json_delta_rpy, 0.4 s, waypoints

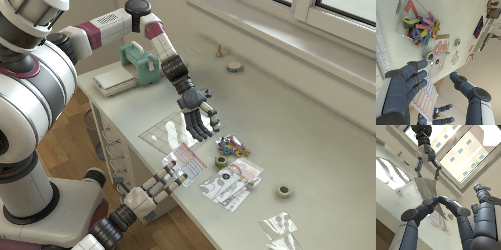R 570 -34 96, 55 81 18, 46 -48 75, 0, tips 0 -8 146, 23 78 145, 0 6 148, -23 78 145. L 662 156 103, 56 -56 -62, 58 -27 77, 46, tips 0 33 145, 23 -31 147, 0 -31 146, -23 -30 147. Camera 760 -662 835, -15 74 -65, 98 17 -3

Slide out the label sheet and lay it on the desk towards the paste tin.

{"right": {"position": {"x": 0.9, "y": 3.1, "z": 14.2}, "rotation": {"roll": 4.1, "pitch": -1.7, "yaw": -4.0}, "thumb": {"thumb_x": 0.0, "thumb_y": 27.2, "thumb_z": -16.3}, "index": {"index_x": 0.0, "index_y": 0.1, "index_z": -0.1}, "middle": {"middle_x": 0.0, "middle_y": -40.6, "middle_z": -29.3}, "ring": {"ring_x": 0.0, "ring_y": -0.4, "ring_z": 0.2}}, "left": {"position": {"x": -1.8, "y": -1.0, "z": -6.7}, "rotation": {"roll": -4.7, "pitch": -1.4, "yaw": 0.5}, "grip": 0.30, "thumb": {"thumb_x": 0.0, "thumb_y": -5.7, "thumb_z": -1.0}, "index": {"index_x": 0.0, "index_y": 3.4, "index_z": -1.0}, "middle": {"middle_x": 0.0, "middle_y": 2.9, "middle_z": 0.0}, "ring": {"ring_x": 0.0, "ring_y": 4.5, "ring_z": -1.0}}}
